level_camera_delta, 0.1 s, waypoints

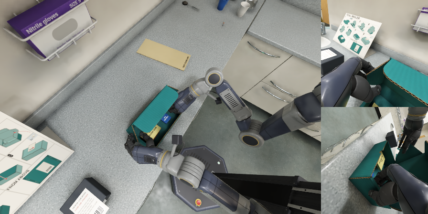R 104 638 283, -38 89 26, -56 0 -83, 3, tips 16 37 124, 21 55 125, 4 56 125, -12 55 122, -27 53 109. L -54 557 121, -31 62 73, 95 13 29, 22, tips 15 -31 123, 21 -69 125, 5 -68 125, -13 -66 121, -28 -65 110. Base. Camera 694, 6 91 40, 100 -6 0

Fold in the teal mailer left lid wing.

R499500499499501500497t504540476i498473485m500491495r501494497l500500500 L510505505500501500515t500508501i499494500m498492500r500495500l500492500 B500499500
